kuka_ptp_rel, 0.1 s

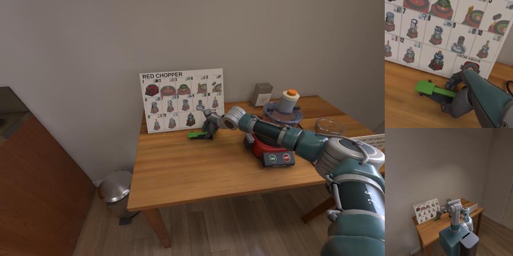R joints 72 48 -85 84 64 -41 58, 671 -162 24, 3 39 -92, 99 -11 -1, 35, tips 15 22 124, 24 72 125, 6 73 125, -10 40 66, -21 39 60. Torso joints 686. Base. Camera 137 -17 555, 74 -11 -67, -15 -99 0

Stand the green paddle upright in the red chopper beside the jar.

PTP_REL {A1 0.02, A2 0.09, A3 -0.02, A4 0.03, A5 0.25, A6 0.07, A7 -0.58}
GRIP(34.1)
